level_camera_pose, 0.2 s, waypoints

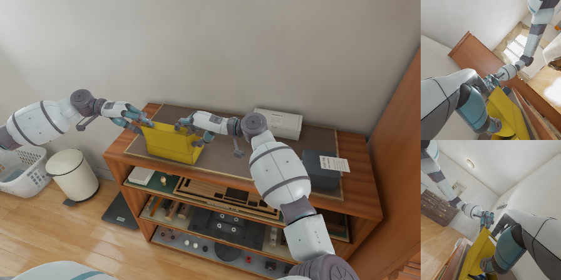R -111 564 645, -66 70 27, -67 -71 22, 42, tips 23 15 153, 21 101 154, 9 55 86. L -276 561 696, 73 68 -4, -63 70 34, 43, tips 23 -14 154, 21 -101 154, 8 -54 93. Base. Camera 715, -3 68 74, 100 5 0
R472641411434570527433429522042t500500500i500500500m500500500 L431640424573568496437570534043t500500500i500500500m500500500 B500500500

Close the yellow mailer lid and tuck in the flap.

R471643413426560531440421512042t498499500i501499500m500500502 L433642425582556491450578537038t499496499i501504500m500500497 B499500500
